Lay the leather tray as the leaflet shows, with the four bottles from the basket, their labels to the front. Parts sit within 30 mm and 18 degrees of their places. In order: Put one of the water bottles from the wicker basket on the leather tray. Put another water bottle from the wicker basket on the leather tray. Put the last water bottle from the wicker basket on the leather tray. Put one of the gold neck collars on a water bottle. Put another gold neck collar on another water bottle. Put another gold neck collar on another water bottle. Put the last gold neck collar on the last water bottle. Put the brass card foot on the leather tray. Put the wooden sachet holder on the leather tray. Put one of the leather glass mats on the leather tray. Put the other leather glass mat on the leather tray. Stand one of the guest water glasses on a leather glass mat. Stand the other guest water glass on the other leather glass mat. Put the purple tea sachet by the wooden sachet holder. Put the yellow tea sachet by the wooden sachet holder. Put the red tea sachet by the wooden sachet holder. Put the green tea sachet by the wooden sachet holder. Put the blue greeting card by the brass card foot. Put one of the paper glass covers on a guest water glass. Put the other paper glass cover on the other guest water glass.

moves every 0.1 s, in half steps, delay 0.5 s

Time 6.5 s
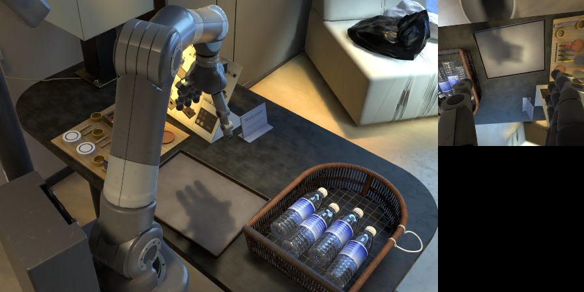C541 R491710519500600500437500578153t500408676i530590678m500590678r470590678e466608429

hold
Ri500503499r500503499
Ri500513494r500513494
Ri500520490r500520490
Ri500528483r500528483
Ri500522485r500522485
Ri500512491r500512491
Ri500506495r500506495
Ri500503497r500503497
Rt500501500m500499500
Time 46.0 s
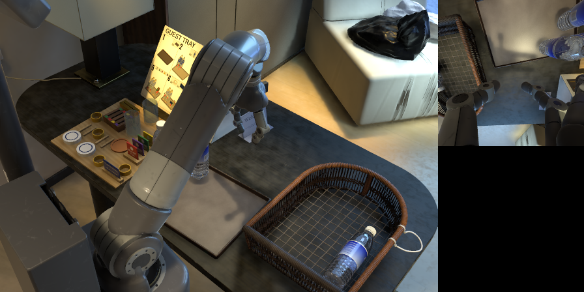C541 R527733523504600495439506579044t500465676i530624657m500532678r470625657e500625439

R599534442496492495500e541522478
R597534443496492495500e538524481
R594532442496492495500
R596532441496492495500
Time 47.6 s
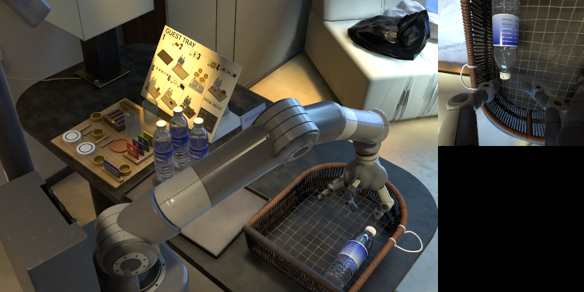C541 R606762475516598486425521563044t500465676i530624657m500532678r470625657e530649426

R503518498
R506538495
R508552494e517532499
R508552494e519534498
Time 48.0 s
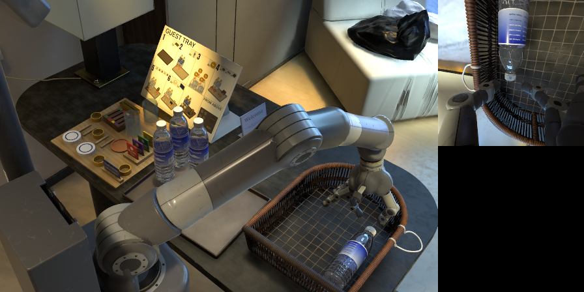C541 R608764474516598486425521563044t500465676i530624657m500532678r470625657e531650426

R506544495
R505530496
R503516498
R502504499
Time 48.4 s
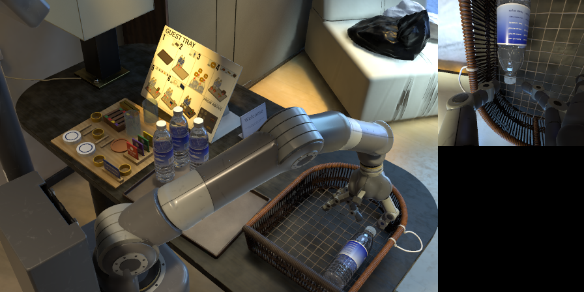C541 R609771473516598486425521563044t500465676i530624657m500532678r470625657e533654426

hold
hold
Rt500505500m500495500
hold
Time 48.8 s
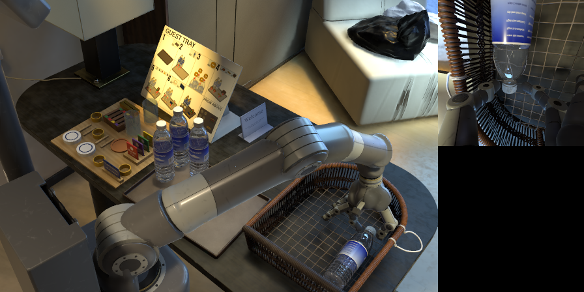C541 R610778472516598486425521563044t500465676i530624657m500532678r470625657e535659426

Rt500505500m500495500
Rt500505500m500495500
Rt500505500m500495500
Rt500499500m500495500
Rt500499500m500495500
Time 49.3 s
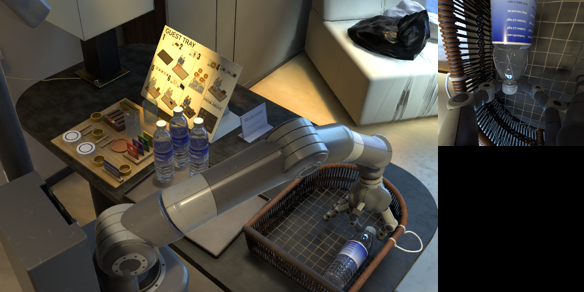C541 R610778472516598486425521563040t500467676i530624657m500530678r470625657e536659426

Rt500502499m500497499r500499500
Rt500507498i500496503m500493497r500497502
Rt500510498i500493506m500489496r500493506
R500490500t500509498i500492506m500488496r500492506
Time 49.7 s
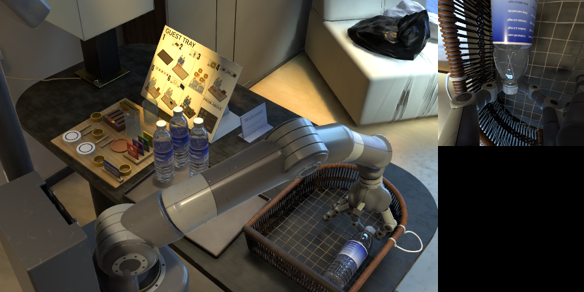C541 R610778472516598486425521563029t500472676i530624657m500524678r470625657e535659426

R500474503500502500500i500492506r500492506
R502452503500506500500i500492506r500492506
R502432503502510499500i500492505r500492505
R496418495503512500500i500492505r500492505
R488402484504512502500i500492505r500492505
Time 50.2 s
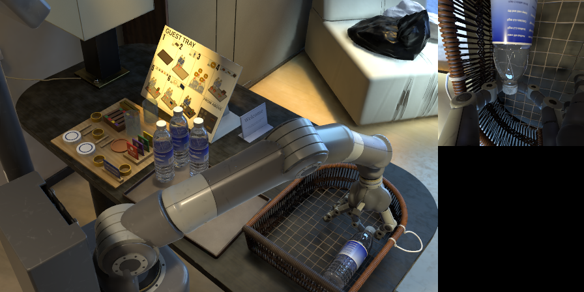C541 R610778472516598486425521563026t500473676i530621660m500522678r470622659e536659426

R478396471505514504500i500492505r500492505
R468400459506514505500i500492504r500492504
R459412446506514508500i500492504r500491504
R451422437507512510500i500493504r500493504e456436436
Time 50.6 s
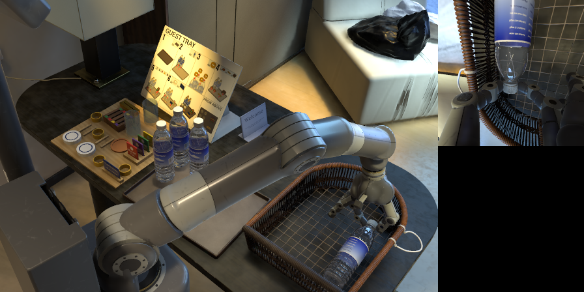C541 R610767473516598486429521567026t500473676i530610668m500522678r470610668e532652425

R444434427509510511500
R439446421510508510500
R439460421510508510500
R441472424509506511500
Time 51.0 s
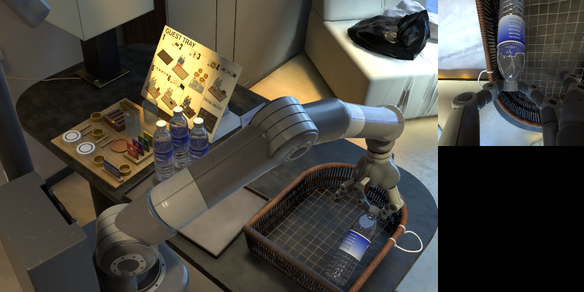C541 R604746466513599489436516575026t500474676i530600673m500522678r470600673e523636416

R450484432509504511500
R458494442507502510500
R466500453503500508500
R474504467502500506500
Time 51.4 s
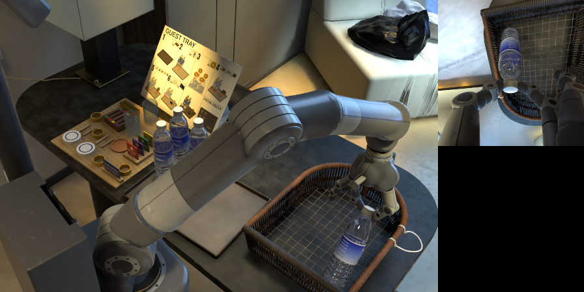C541 R594733452507600495440508580026t500473676i530595676m500522678r470595676e514626404

R485504481
R494504492501500504500
R499504498
hold
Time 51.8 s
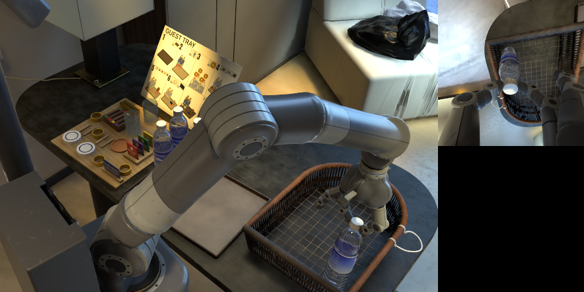C541 R582729438501600502442499582026t500473676i530595677m500522678r470595677e503618395

R500502500500500500500
hold
hold
R501492502t500511496i500500499m500483494r500500499
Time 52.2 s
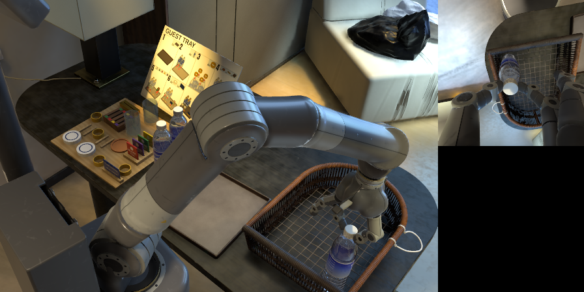C541 R578730433497600504442495582025t500473676i530595677m500522678r470595677e500616393

R500478503500502500500t500512496m500482493
R493464510500506500500t500513496m500481493
R486450518500510500500
R478444530499516498500
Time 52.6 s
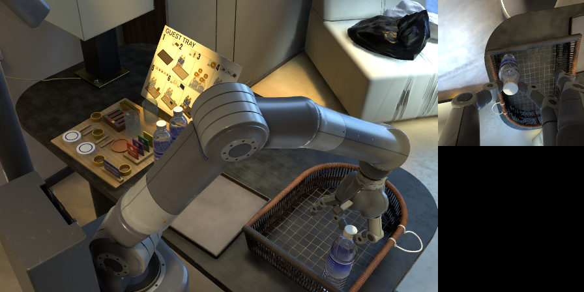C541 R578730433497600504442495582025t500473676i530595677m500522678r470595677e500616392

R469440542500524500500
R460438556500530500500
R451440568498536501500
R441452578500544503500
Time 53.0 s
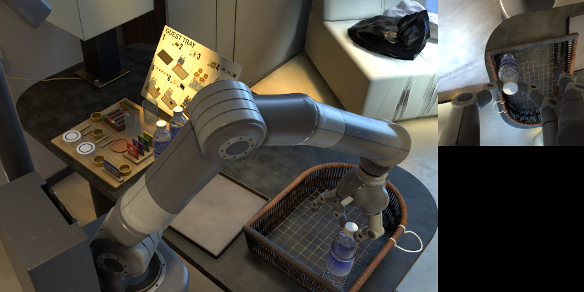C541 R578726434497600504444495583025t500474676i530594676m500522678r470594676e498615393

R436462587501550502500
R430470592500552500500
R424478594500554500500
R420484592501556502500
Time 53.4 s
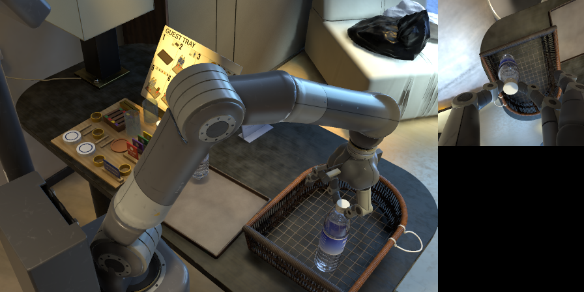C541 R570712445499600504463496593025t500474676i530595676m500522678r470595676e487609400

R418486591501556502500
R415486586500556500500
R411486584501556502500
R407486579501556502500
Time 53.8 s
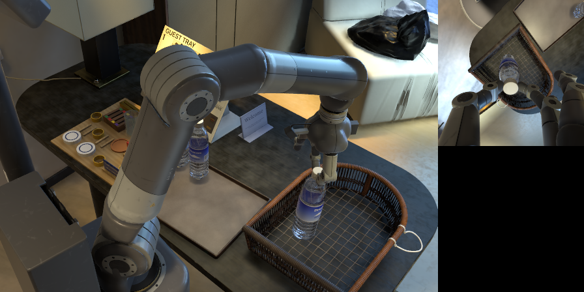C541 R555705465500600504500496600025t500474676i530595676m500522678r470595676e478607407

R405486573501556502500
R398486568502556499500
R396488565502556499500e489498511
R395494561501554502500
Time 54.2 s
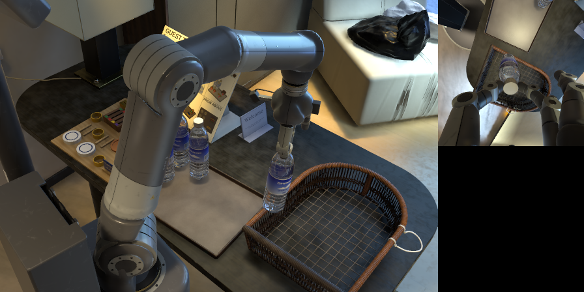C541 R539703482502600503537496593025t500474676i530595676m500522678r470595676e473606410

R397500556502554503500
R397510554501552502500
R402522550501548502500
R413540544501542502500
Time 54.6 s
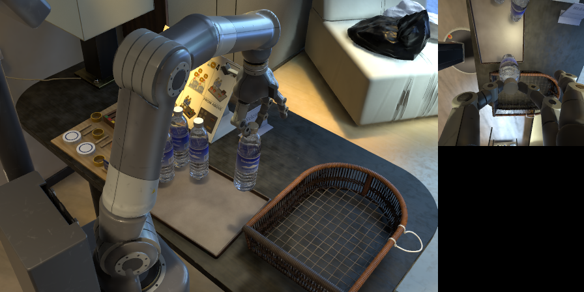C541 R518700499504600503573495569025t500474676i530595676m500522678r470595676e469605414

R424554539501538502500
R436564532503532500500
R448572525503526500500
R464570515501518502500
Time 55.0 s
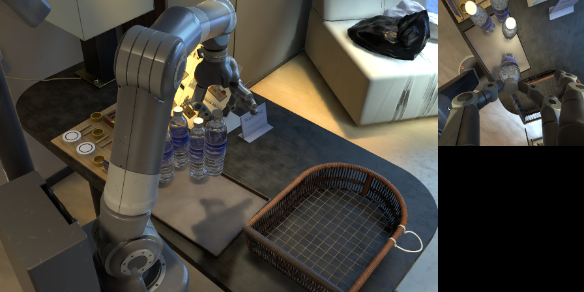C541 R492702513505600501595495529025t500474676i530595676m500522678r470595676e469606421

R476566511501512502500
R486556505503508500500
R494544502
R497526500
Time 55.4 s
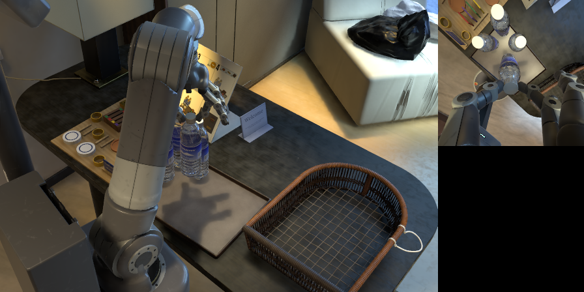C541 R478713521505600500600495505025t500474676i530595676m500522678r470595676e472609429

R500516500500500500500
R502504509
R501498517
R500500513e510508510
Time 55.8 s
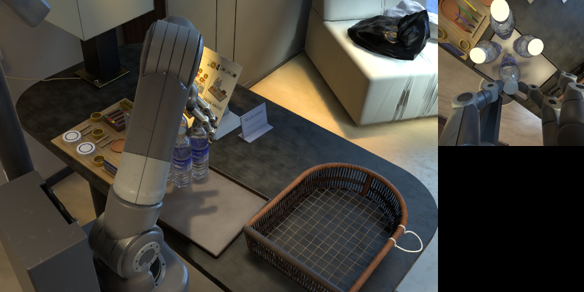C541 R472729524504600499600496494025t500474676i530595676m500522678r470595676e476613437

hold
hold
hold
R500502500t500509497m500486495
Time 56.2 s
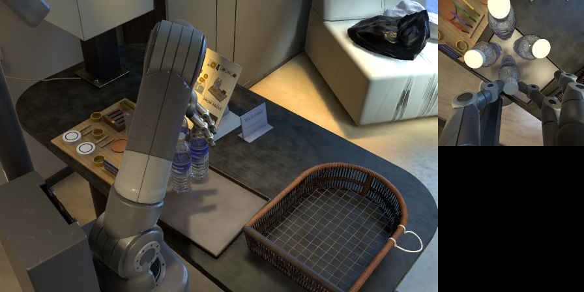C541 R471733525504600500600496494025t500474676i530595676m500522678r470595676e477615441

Rt500503499m500495499
Rt500499500m500501500
Rt500498500m500502500
Rt500497500m500503500
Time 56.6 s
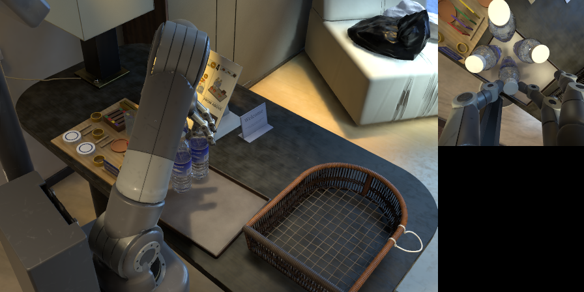C541 R471733527504600500600496494025t500474676i530595676m500522678r470595676e478616442

Rt500496500m500504500
Rt500488500i500513493m500511500r500513493
R500496500t500488500i500517491r500520489
R500482500t500489500i500521488
R500464497t500498500i500514491r500517489
R498452481t500502500i500511492r500511492
R495448464i500508493r500508493
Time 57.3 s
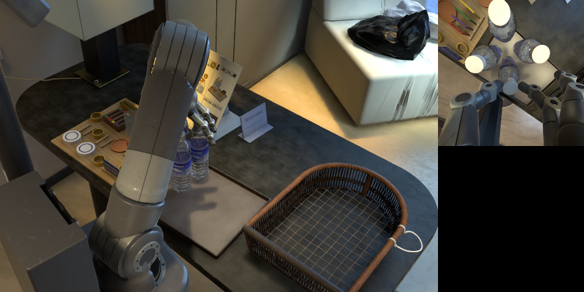C541 R471734527504600500600496494034t500469676i530595676m500526678r470595676e478616442

R495456454i500506495r500503497
R496472452i500504497r500505496
R498490464r500503497
R499502476r500504496
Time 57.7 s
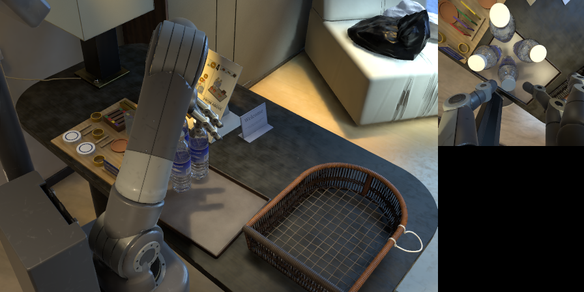C541 R471730526504600500600496494053t500459676i530616664m500535678r470616664e477614440

R499506488
hold
hold
hold
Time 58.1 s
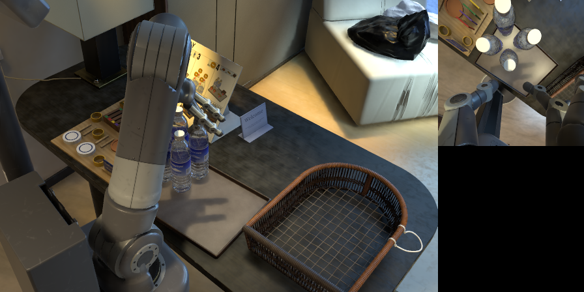C541 R470720516504600500600496494050t500462676i530625657m500535678r470622659e469608427

B500500498
B500500492
B501500483
B501500474
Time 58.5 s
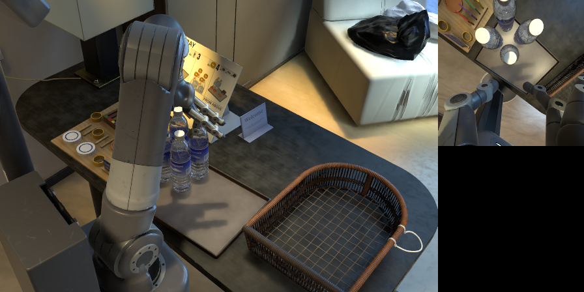C541 R470721514504600500600496494050t500462676i530625657m500535678r470624657e468607426

R503500498500502500500 B502500466
B502500458
B502500450
R503500500 B502500444
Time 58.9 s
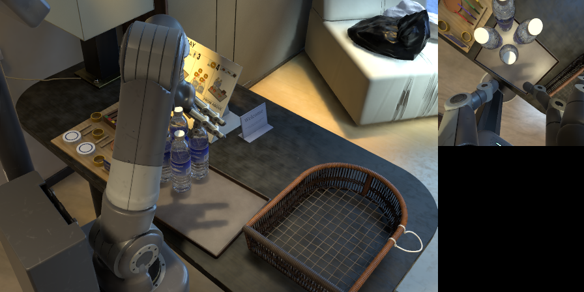C541 R472721514504600500600496492050t500462676i530625657m500535678r470625657e469607426

B503500438
B503500433
B503500428
B503500424
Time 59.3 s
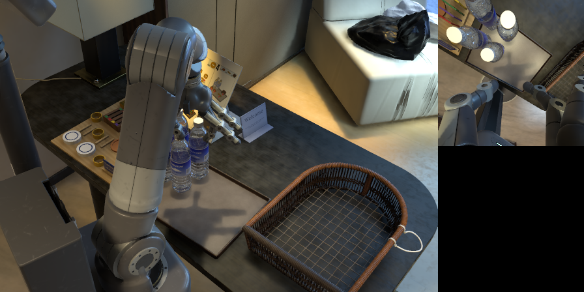C541 R484721510504600499598495482050t500462676i530625657m500535678r470625657e472607423

B504500422
B504500421
B504500419
B504500420
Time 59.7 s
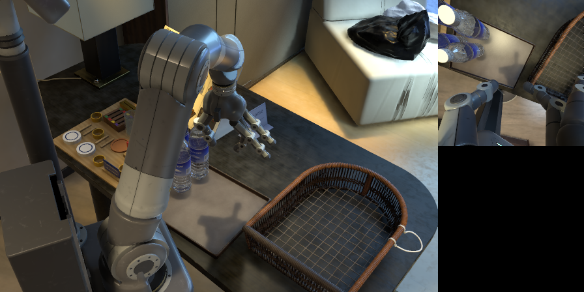C541 R507721501504600498593496464050t500462676i530625657m500535678r470625657e479607417

B503500421
B503500423
B503500426
B504500430
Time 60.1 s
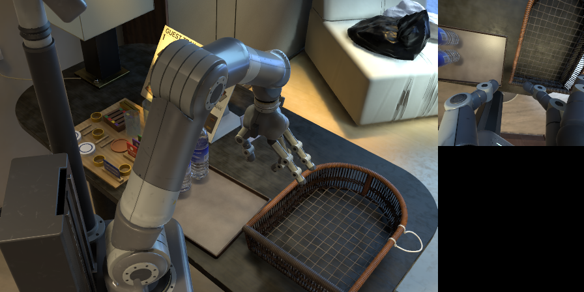C541 R532721482503600497582496443050t500462676i530625657m500535678r470625657e485607408

B503500435
B503500441
B502500448
B502500455
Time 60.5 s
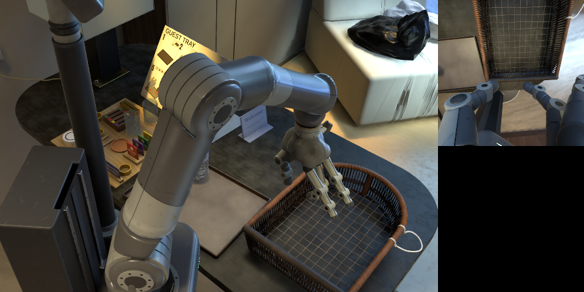C541 R554721455503600497564496423050t500462676i530625657m500535678r470625657e489607394

B502500463
R498500501 B502500471
B501500479
B501500488
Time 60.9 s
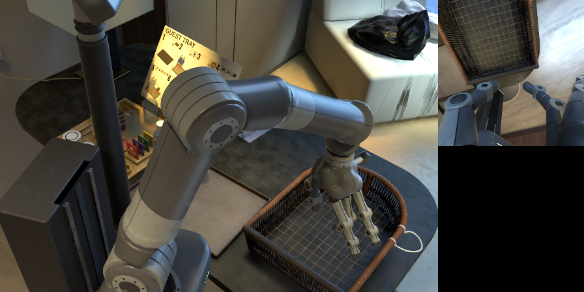C541 R565721432502600496548496412050t500462676i530625657m500535678r470625657e490607386

R500498503 B499500495
B492500494
R498500501 B482500487
B471501479
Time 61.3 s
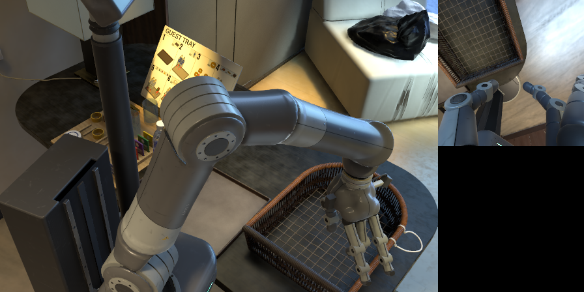C541 R569721419502600496538496408050t500462676i530625657m500535678r470625657e490607381

B461501471
R499498498 B452501465
B445502459
B440502454
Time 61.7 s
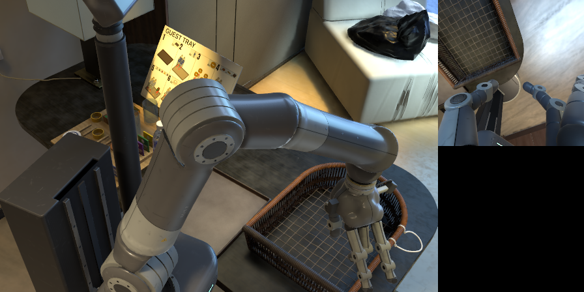C541 R569721417501600496536496407050t500462676i530625657m500535678r470625657e489607381

R499500498 B437503452
B435503451
B435503452
B438503454
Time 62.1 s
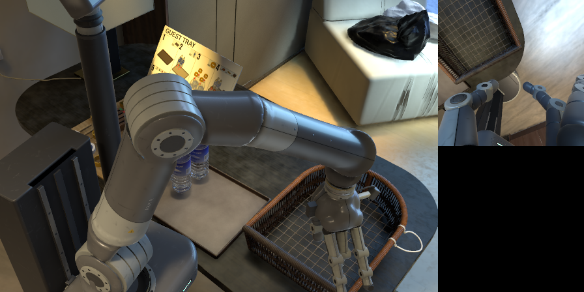C541 R556721414501600496528496404050t500462676i530625657m500535678r470625657e473607385

B443503456
B450502462
B457502469
B466501475
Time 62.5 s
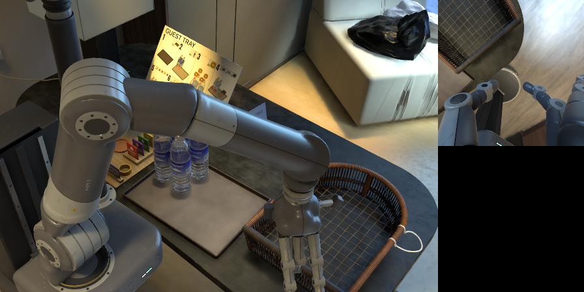C541 R534721411500600496513496401050t500462676i530625657m500535678r470625657e447607395

B477501483
R503502500 B488501491
R503502500 B496500499
B497500508
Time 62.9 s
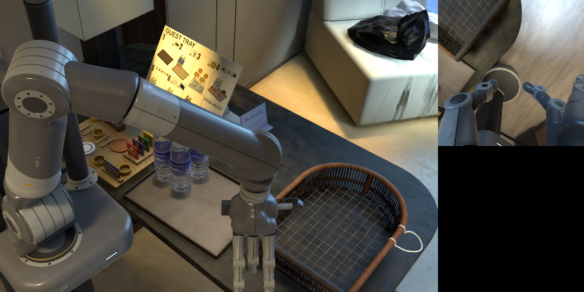C541 R513721411500600496499496400050t500462676i530625657m500535678r470625657e425607407

B494500516
B490500526
R500498503 B487500536
R500500503500498500500 B483500545
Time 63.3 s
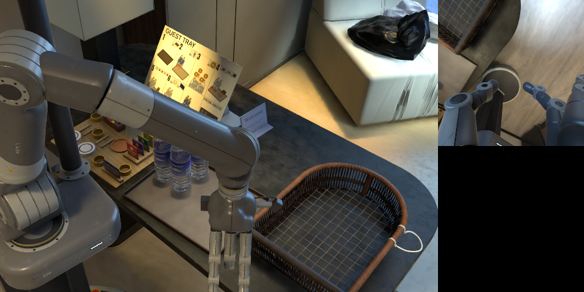C541 R504721413500600496494496400050t500462676i530625657m500535678r470625657e417607414

B480499553
B478499561
B476499566
R500498500 B474499571
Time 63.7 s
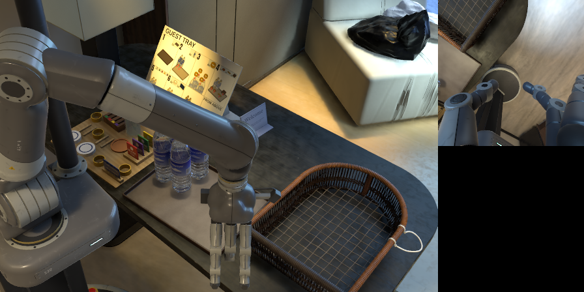C541 R504721421500600496499496400050t500462676i530625657m500535678r470625657e416607417

B472498577
B471498582
R498500501 B470498582
B469497583
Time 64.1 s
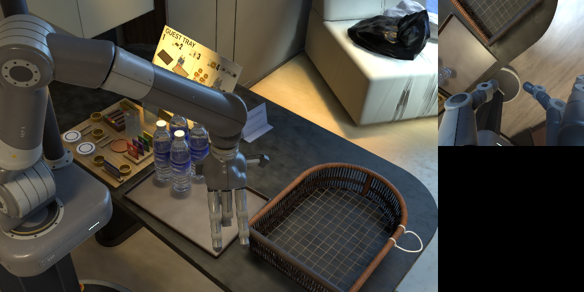C541 R499721450501600496517496402050t500462676i530625657m500535678r470625657e413607433

B469497584
B470497581
B471497577
B473498573
